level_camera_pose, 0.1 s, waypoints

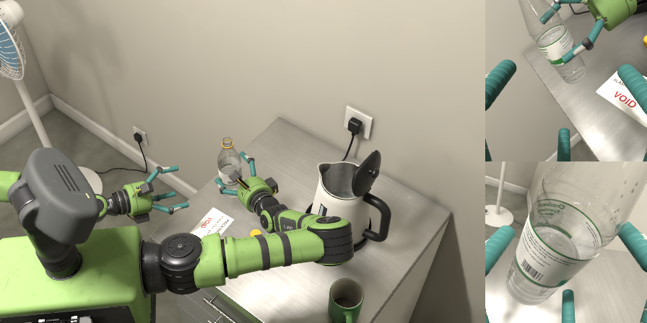R -76 1261 1035, -47 21 86, 35 -85 40, 102. L -219 1227 953, 89 21 41, 42 0 -91, 102. Camera 1340, -3 76 65, 100 4 0
R481815509453521586535415540102 L445807488589521541542500409102

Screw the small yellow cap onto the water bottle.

R492811494461534585534419548102 L445807488589520541541500409102
